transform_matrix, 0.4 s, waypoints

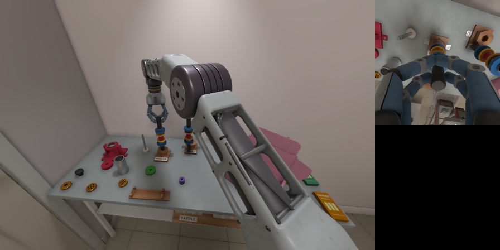R 905 408 1027, -1 0 -100, 28 -96 0, 0, tips 18 -8 140, 18 3 138, -18 18 146, -18 -17 146. Base. Camera 317 198 1360, 85 8 -52, 9 -100 0
matrix: 0.961 0.277 -0.012 0.905 0.277 -0.961 -0.004 0.408 -0.013 0.001 -1.000 1.027; gripper: 0.000; thumb: 0.018 -0.008 0.140; index: 0.018 0.003 0.138; middle: -0.018 0.018 0.146; ring: -0.018 -0.017 0.146
base: 0.000 0.000 0.000

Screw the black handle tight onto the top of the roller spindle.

matrix: 0.827 -0.562 -0.001 0.904 -0.562 -0.827 -0.001 0.393 0.000 0.001 -1.000 1.028; thumb: 0.018 -0.004 0.138; index: 0.018 -0.004 0.136; middle: -0.018 -0.009 0.133; ring: -0.018 0.010 0.133
